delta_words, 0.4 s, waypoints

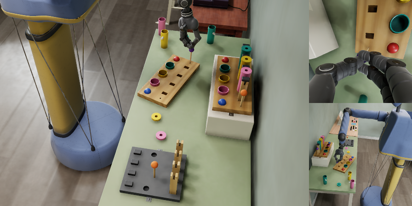R 215 1196 1672, 20 97 -11, -84 22 50, 0, tips 0 -5 175, 15 4 175, -15 4 177. Base. Camera 1353, 0 70 71, 100 -1 0

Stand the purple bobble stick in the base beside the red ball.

R left 1 down 29 away 1 tipaway 0t500502499i500501501m500498499
